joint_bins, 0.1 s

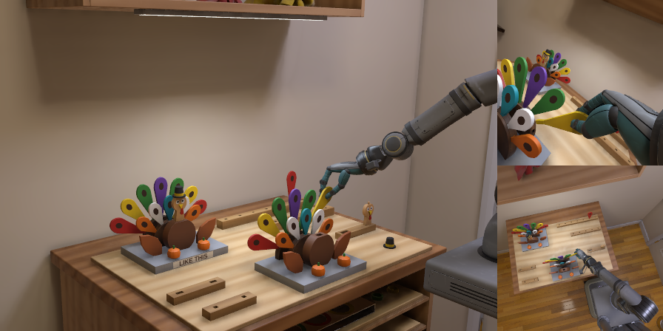R joints -25 -2 6 133 24 -6 -3, 436 237 1046, 20 32 -92, 94 19 27, 0, tips 15 39 102, 19 53 108, 4 49 106. Torso joints 580. Base. Camera -516 1333 1464, 74 -64 -23, -65 -76 2

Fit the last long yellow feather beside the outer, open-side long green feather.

128 129 129 128 130 127 127 0 128 128 128 128 128 128 128 128 128 128 128 128 128
